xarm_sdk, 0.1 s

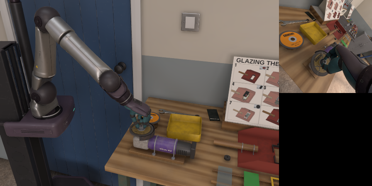R 517 -154 118, -1 0 -100, 100 8 -1, 4, tips 14 35 124, 15 63 125, 7 45 63, -10 43 56, -22 42 51. Base. Camera 577 -1032 735, -6 88 -47, 100 6 -2
arm.set_servo_cartesian([517.2, -153.8, 117.8, -179.2, 0.0, 94.6])
arm.set_gripper_position(34)
arm.move_thumb(14.1, 35.0, 123.5)
arm.move_index(15.3, 62.7, 124.8)
arm.move_middle(6.6, 45.0, 62.9)
arm.move_ring(-10.0, 43.1, 56.3)
arm.move_little(-21.8, 41.8, 50.8)
base.move(0.0, 0.0, 0.0)

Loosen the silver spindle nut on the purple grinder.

arm.set_servo_cartesian([518.2, -153.7, 118.1, -179.8, 0.0, 126.1])
arm.set_gripper_position(0)
arm.move_thumb(15.3, 43.1, 121.5)
arm.move_index(17.3, 52.8, 121.8)
arm.move_middle(6.6, 44.4, 62.9)
arm.move_ring(-10.0, 43.1, 55.3)
arm.move_little(-21.1, 41.0, 51.2)
base.move(0.1, -0.1, 0.0)
